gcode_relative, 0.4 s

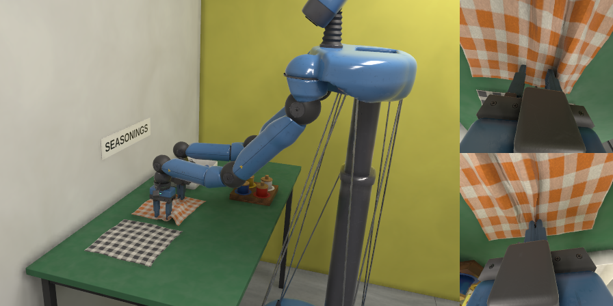R 625 -81 813, 1 0 -100, 100 -1 1, 3. L 621 116 813, 0 -1 -100, -100 1 0, 42. Base. Camera -88 1543 1614, 27 -91 -31, -95 -30 4

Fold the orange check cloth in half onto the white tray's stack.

T1 G91 G1 X0.0 Y0.0 Z0.0 A0.0 B0.0 C0.0 S5.5
T2 G91 G1 X0.0 Y0.0 Z0.0 A0.0 B0.0 C0.0 S33.7
